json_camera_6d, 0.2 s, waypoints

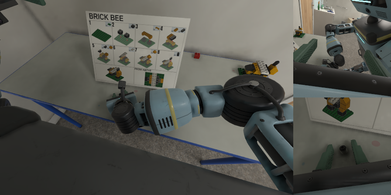R -125 -16 514, -30 -38 87, 93 -30 19, 41. L -251 -160 196, 92 36 -15, -39 78 -49, 110. Base. Camera 450, 0 -54 -84
{"right": {"position": [-0.125, -0.016, 0.514], "rotation": [-0.193, -0.875, -0.445, 0.933, -0.304, 0.192], "gripper": 0.041}, "left": {"position": [-0.251, -0.160, 0.196], "rotation": [0.062, -0.511, -0.857, -0.387, 0.780, -0.492], "gripper": 0.110}, "base": [0.000, 0.000, 0.000]}

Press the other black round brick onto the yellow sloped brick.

{"right": {"position": [-0.125, -0.015, 0.515], "rotation": [-0.194, -0.875, -0.443, 0.933, -0.304, 0.193], "gripper": 0.041}, "left": {"position": [-0.251, -0.160, 0.197], "rotation": [0.062, -0.511, -0.857, -0.387, 0.780, -0.493], "gripper": 0.110}, "base": [0.000, 0.000, 0.000]}
